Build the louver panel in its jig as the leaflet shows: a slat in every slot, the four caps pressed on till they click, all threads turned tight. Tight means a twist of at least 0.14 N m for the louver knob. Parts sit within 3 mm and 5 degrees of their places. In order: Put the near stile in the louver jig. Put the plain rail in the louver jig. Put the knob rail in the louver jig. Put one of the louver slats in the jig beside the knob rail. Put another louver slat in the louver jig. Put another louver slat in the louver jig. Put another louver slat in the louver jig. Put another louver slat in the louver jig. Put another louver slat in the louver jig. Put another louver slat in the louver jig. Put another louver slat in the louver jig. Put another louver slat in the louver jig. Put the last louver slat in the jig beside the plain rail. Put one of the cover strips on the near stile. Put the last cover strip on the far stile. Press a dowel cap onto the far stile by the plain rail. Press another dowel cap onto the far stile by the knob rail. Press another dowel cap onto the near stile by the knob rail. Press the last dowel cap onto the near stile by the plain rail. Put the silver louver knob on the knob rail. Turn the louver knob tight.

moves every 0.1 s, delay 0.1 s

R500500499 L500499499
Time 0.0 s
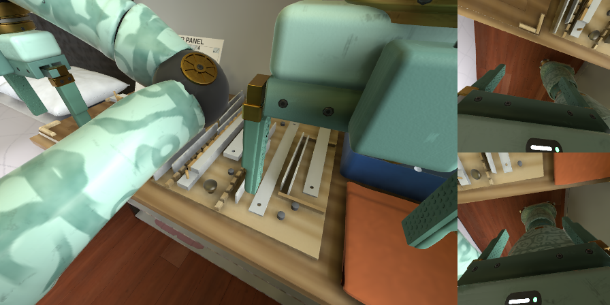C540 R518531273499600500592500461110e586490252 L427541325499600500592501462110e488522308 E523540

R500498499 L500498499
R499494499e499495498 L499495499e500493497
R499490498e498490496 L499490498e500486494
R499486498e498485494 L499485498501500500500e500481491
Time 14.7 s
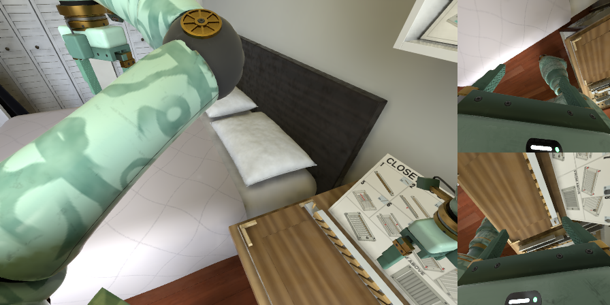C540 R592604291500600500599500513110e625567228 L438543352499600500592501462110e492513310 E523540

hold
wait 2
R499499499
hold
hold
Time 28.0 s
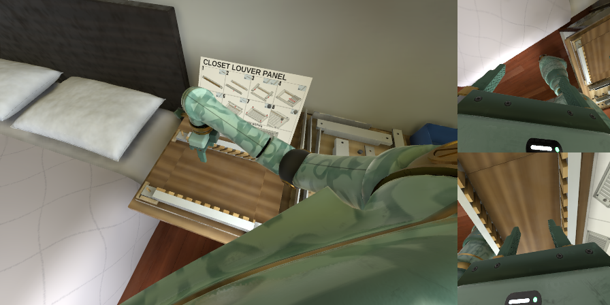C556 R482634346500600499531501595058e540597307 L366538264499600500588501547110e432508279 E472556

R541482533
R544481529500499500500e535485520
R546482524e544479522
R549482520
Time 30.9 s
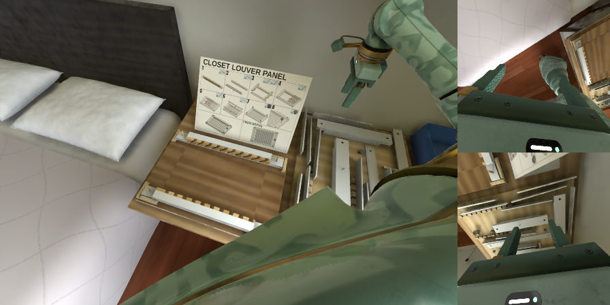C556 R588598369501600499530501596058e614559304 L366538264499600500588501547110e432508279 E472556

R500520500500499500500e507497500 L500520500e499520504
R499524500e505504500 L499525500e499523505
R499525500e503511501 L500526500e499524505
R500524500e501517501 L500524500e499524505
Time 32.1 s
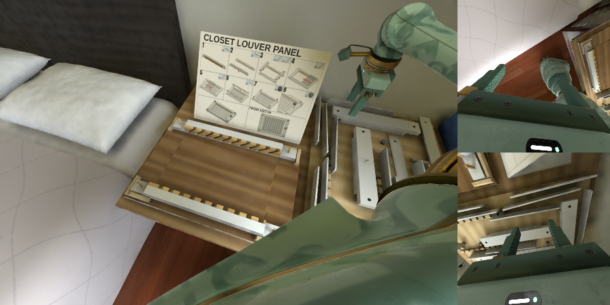C556 R592600362501600499529501596058e621550297 L369540257499600499588501547110e435510278 E472556

R500519500e499522501 L500519500e497520506
R500519500e499522501 L501519500e497520506
R500518499e499522500 L501518499e497519506
R500516499e499520500 L500516498e497517505
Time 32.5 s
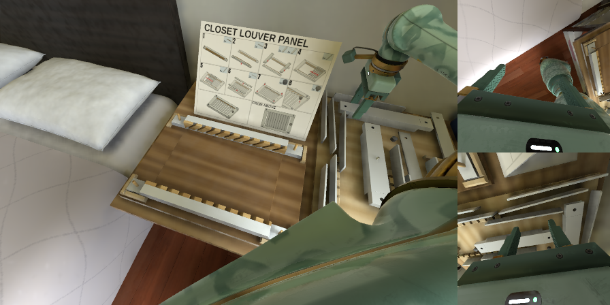C556 R594600359501600499529501596058e622551293 L371539254499600499588501547110e436510277 E472556

R500512499e500517500 L500512498501500500500e497514504
R500506499e500512500 L501506498e497509503
Re500506500
hold
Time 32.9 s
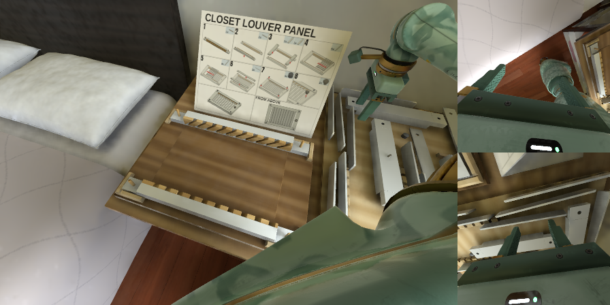C556 R596598356501600499529501596058e624551290 L373537251499600500588501547110e436508276 E472556

hold
hold
hold
R508501503
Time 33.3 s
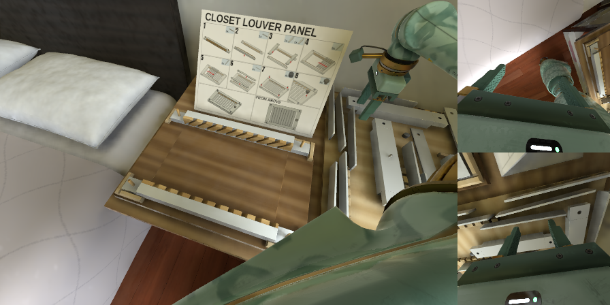C556 R595598356501600499529501596058e624551290 L373537250499600500588501547110e436508276 E472556

R518501506
R529502511500501501500
R539503515
R545504517501501500500
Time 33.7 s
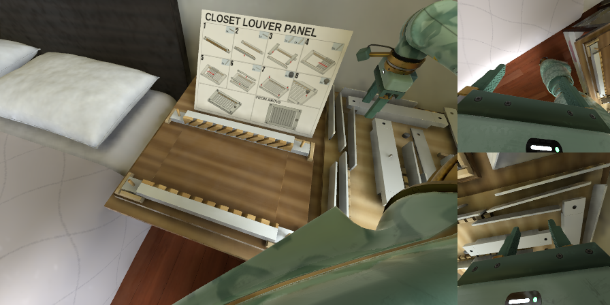C556 R603598359500600499530501596058e623552290 L373537250499600500588501547110e436508276 E472556

R549504518
R550504518
R547504517500501499500
R535505513
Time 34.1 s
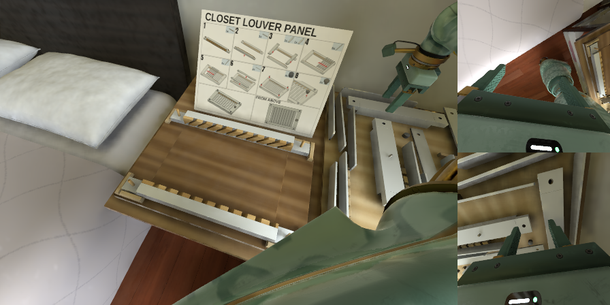C556 R623600366499600499530501595058e622549294 L373537250499600500588501547110e436508276 E472556

R523506509e496480512
R517508506501500500500e496471513
R517507504e491461519
R516508505
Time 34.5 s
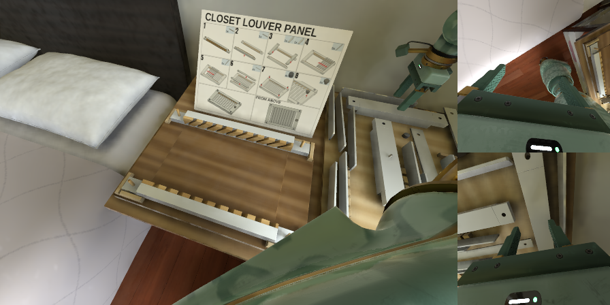C556 R634604370498600499531502595058e620539301 L373537250499600500588501547110e436508276 E472556

R510513506
R504514504
hold
R501501500
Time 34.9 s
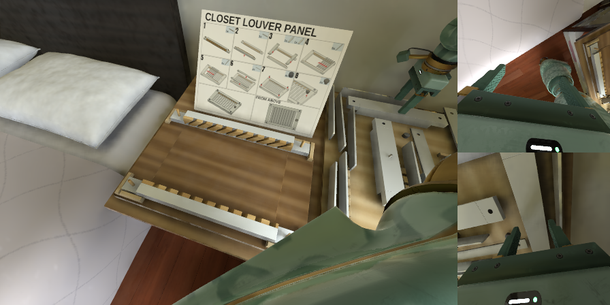C556 R639608372499600499532501595058e614530309 L373537250499600500588501547110e436508276 E472556

hold
hold
hold
Re502506497
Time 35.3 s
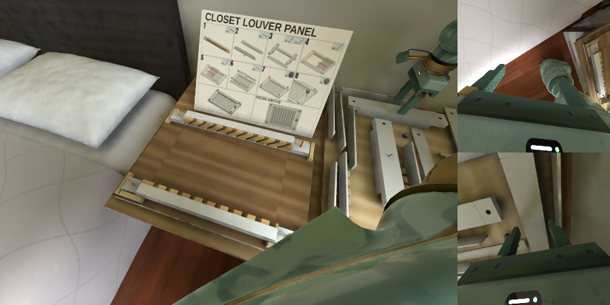C556 R639609373499600500532501595058e614530309 L373537250499600500588501547110e436508276 E472556

R499500499
Re503508495
hold
Re502506497
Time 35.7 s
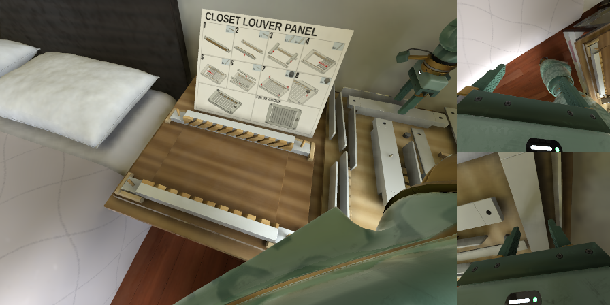C556 R639608372498600500532501595058e615532308 L373536250499600500588501547110e436508276 E472556

hold
R500500500
hold
hold
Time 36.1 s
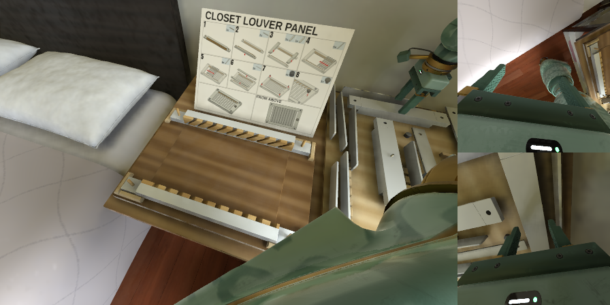C556 R639608372499600500532501595058e616533307 L373536250499600500588501547110e436508276 E472556

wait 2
R500504500
R500508500501501500500
R500512499
R500514499501500500500
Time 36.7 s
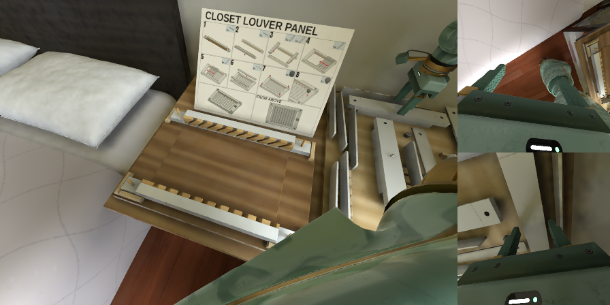C556 R639610372499600500532500595058e615533308 L373536250499600500588501547110e436508276 E472556

R500512500
R500509500
hold
hold
